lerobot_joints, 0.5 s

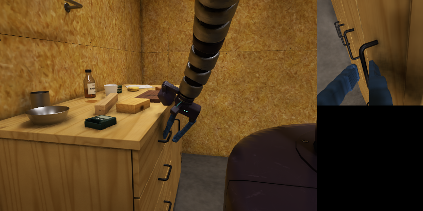R joints -51 25 27 12 18 13 -13, 690 302 61, 24 40 -89, -1 91 40, 26. Torso joints 220. Camera -113 163 369, 95 21 -21, 21 -98 -1
{"j1.pos": -51.3, "j2.pos": 24.8, "j3.pos": 26.9, "j4.pos": 11.8, "j5.pos": 18.3, "j6.pos": 13.3, "j7.pos": -13.5, "grip.pos": 22, "t1.pos": 219.8}

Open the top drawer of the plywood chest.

{"j1.pos": -51.3, "j2.pos": 25.3, "j3.pos": 26.9, "j4.pos": 11.8, "j5.pos": 20.7, "j6.pos": 12.8, "j7.pos": -15.2, "grip.pos": 6, "t1.pos": 219.9}
